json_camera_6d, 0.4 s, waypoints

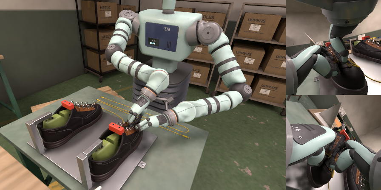R -36 116 612, -27 86 43, -62 18 -77, 0, tips 14 32 90, 16 44 92, 6 38 53. L -22 126 602, -82 46 33, 41 8 91, 6, tips 14 -26 91, 15 -53 92, 6 -37 62. Base. Camera 491, 6 -86 -50
{"right": {"position": [-0.036, 0.116, 0.612], "rotation": [0.738, 0.474, -0.481, -0.617, 0.183, -0.766], "gripper": 0.000, "thumb": [0.014, 0.032, 0.090], "index": [0.016, 0.044, 0.092], "middle": [0.006, 0.038, 0.053]}, "left": {"position": [-0.022, 0.126, 0.602], "rotation": [-0.391, -0.885, 0.252, 0.412, 0.076, 0.908], "gripper": 0.006, "thumb": [0.014, -0.026, 0.091], "index": [0.015, -0.053, 0.092], "middle": [0.006, -0.037, 0.062]}, "base": [0.000, 0.000, 0.000]}

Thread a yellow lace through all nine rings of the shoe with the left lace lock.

{"right": {"position": [-0.036, 0.116, 0.611], "rotation": [0.738, 0.473, -0.480, -0.616, 0.185, -0.765], "gripper": 0.000, "thumb": [0.016, 0.043, 0.084], "index": [0.018, 0.033, 0.084], "middle": [0.005, 0.038, 0.053]}, "left": {"position": [-0.025, 0.128, 0.603], "rotation": [-0.392, -0.885, 0.252, 0.412, 0.076, 0.908], "gripper": 0.000, "thumb": [0.014, -0.030, 0.090], "index": [0.016, -0.045, 0.092], "middle": [0.006, -0.037, 0.062]}, "base": [0.000, 0.000, 0.000]}
